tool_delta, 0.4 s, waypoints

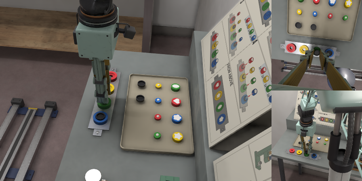R -76 577 587, 0 100 0, -10 0 -100, 25. Camera 635, 2 70 72, 100 -3 0

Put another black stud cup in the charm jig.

R500500502500500500475
